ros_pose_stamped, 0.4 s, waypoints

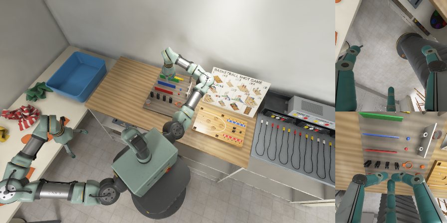R 388 -525 240, 0 0 -100, -100 0 0, 7, tips 0 -16 143, 8 5 141, -8 5 141. L 399 212 329, 0 0 -100, 0 -100 0, 142, tips 0 82 147, 71 -41 147, -71 -41 147. Base. Camera -207 76 1277, 34 -34 -87, -71 -71 0
right_pose: {position: {x: 0.3883, y: -0.5246, z: 0.2402}, orientation: {x: -0.706, y: 0.708, z: 0.002, w: 0.000}}
right_gripper: {position: 0.0073}
right_thumb: {thumb_x: 0.0000, thumb_y: -0.0162, thumb_z: 0.1432}
right_index: {index_x: 0.0082, index_y: 0.0047, index_z: 0.1414}
right_middle: {middle_x: -0.0082, middle_y: 0.0047, middle_z: 0.1414}
left_pose: {position: {x: 0.3992, y: 0.2124, z: 0.3289}, orientation: {x: -1.000, y: 0.000, z: 0.001, w: 0.000}}
left_gripper: {position: 0.1421}
left_thumb: {thumb_x: 0.0000, thumb_y: 0.0820, thumb_z: 0.1466}
left_index: {index_x: 0.0711, index_y: -0.0411, index_z: 0.1465}
left_middle: {middle_x: -0.0711, middle_y: -0.0410, middle_z: 0.1465}
base: {forward: 0.0000, left: 0.0000, turn_left: 0.000}

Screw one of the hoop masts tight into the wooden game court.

right_pose: {position: {x: 0.3719, y: -0.6543, z: 0.2246}, orientation: {x: -0.861, y: 0.509, z: 0.001, w: -0.001}}
right_gripper: {position: 0.0280}
right_thumb: {thumb_x: 0.0000, thumb_y: -0.0223, thumb_z: 0.1465}
right_index: {index_x: 0.0190, index_y: 0.0109, index_z: 0.1467}
right_middle: {middle_x: -0.0190, middle_y: 0.0109, middle_z: 0.1467}
left_pose: {position: {x: 0.3992, y: 0.2126, z: 0.3289}, orientation: {x: -1.000, y: 0.000, z: 0.000, w: 0.000}}
base: {forward: -0.0001, left: -0.0001, turn_left: 0.000}
